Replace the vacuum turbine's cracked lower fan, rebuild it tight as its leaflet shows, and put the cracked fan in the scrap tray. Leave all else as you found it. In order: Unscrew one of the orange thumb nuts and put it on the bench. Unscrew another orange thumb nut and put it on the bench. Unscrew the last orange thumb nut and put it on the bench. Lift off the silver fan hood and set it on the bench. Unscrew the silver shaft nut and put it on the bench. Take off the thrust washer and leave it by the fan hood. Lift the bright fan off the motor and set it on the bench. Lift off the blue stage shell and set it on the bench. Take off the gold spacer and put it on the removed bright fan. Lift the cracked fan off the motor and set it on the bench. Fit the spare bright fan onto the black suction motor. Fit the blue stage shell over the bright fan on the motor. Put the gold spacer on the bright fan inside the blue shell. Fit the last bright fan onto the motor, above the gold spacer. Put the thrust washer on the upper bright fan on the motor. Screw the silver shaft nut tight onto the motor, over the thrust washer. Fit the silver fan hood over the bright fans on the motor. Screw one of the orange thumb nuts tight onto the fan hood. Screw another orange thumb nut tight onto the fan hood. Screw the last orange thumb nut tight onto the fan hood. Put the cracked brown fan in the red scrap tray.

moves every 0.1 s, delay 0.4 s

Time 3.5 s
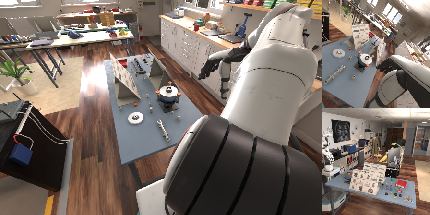C545 R556584371499600500462500592136t521485675i530648677m506649678r482650673l460647646e515534259 E478545

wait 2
Ri501500500m501500500r500485502l500497502
Ri503500500m502500500r501441491l502469509
Rm503500500r502416458l509424494
Ri503501500r503429424l511413454
Rr501467433l506445432
Rr501494465l502484451
Rr501500492l499502479
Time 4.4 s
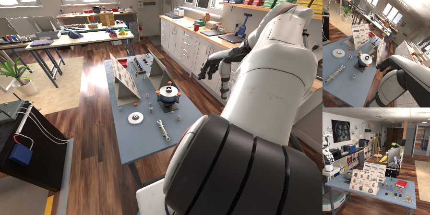C545 R556584371499600500462500592136t521485675i532648677m508649678r483590662l464610655e515534259 E478545

Ri500499500r501500498l501501494
Rt500506502i500494501m500494500l501501495
Rt500511502i500489501m500488500
Rt500511501i500493499m500488500
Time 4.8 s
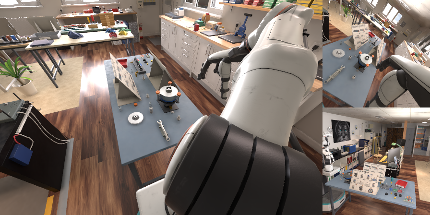C545 R556584371499600500462500593136t521484675i534648677m509649678r485557596l469554589e515534259 E478545

Rt500511500i500496498m500488500
Rt500509499i500494498m500488500
Rt500511500i500489500m500488500
Rt500512500i500488500m500488500
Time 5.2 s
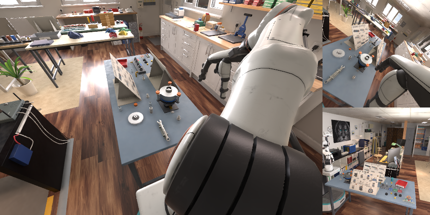C545 R556584371499600500462500592121t522494677i534635679m509638678r486557594l470555584e515534259 E478545

Rt500512500i500487500m500488500
Rt500511500i500488500m500488500
Rt500510500i500488500m500488500
Rt500510500i500488500m500488500
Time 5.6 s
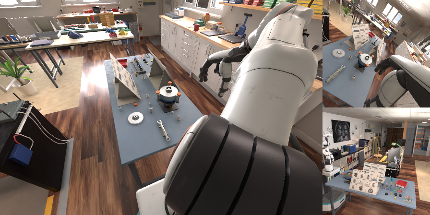C545 R556584371499600500462500592096t522507677i533625678m509624678r486557594l470555584e515534259 E478545

Rt500509500i500488500m500488500
Rt500509500i500488500m500488500
Rt500510500i500488500m500489500
Rt500510500i500495500m500495500
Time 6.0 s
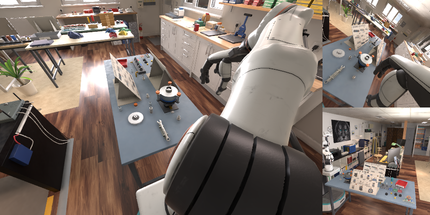C545 R556584371499600500462500592067t522521677i533609678m509608678r486557594l470555584e515534259 E478545

Rt500510500i500496500m500497500
Rt500510498i499494499m500494498r500501498l500500499
Rt500501500i500498500m500499500r500500499l501500500
Rt500503499i500498499m500498499
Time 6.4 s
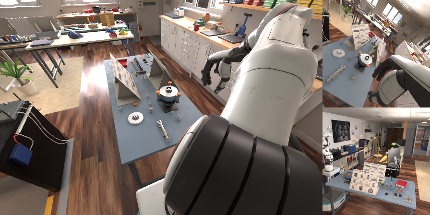C545 R556584371499600500462500592041t522532677i533595678m509595678r486557594l470555584e515534259 E478545

Rt501515496i500494498m500494498r500500497l501501498
Rt500501500i500501500m500501500r500500501l500500501
Rt500504500i500499500m500499500r500500499l500500499
Rt499491503i501505502m500505502r500500502l500500502
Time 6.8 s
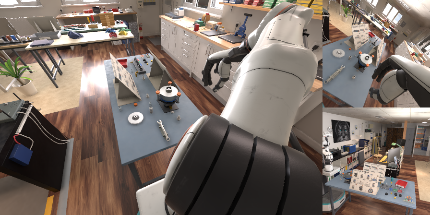C545 R556584371499600500462500592032t522539676i533592678m509592677r486557593l470555584e515534259 E478545

Rl500500501
hold
R501504504i500501500
R503510512500500499500
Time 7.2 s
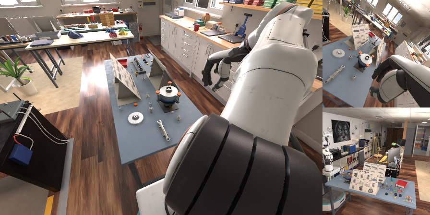C545 R556584371499600500462500592025t522544676i533591677m509591677r486557593l470556584e515534259 E478545

R506519522500499499500
R508527531
R511533538500499500500
R512537542501499500500
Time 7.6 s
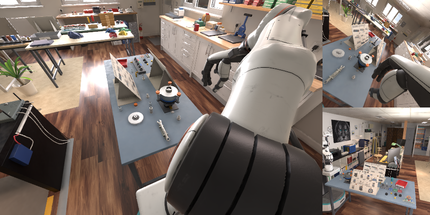C545 R557586373500600500462500592032t521540677i534594678m509593678r486557594l469555585e516533261 E478545

R511536541502499500500
R510534539502499500500
R509527530
R507519521502500499500
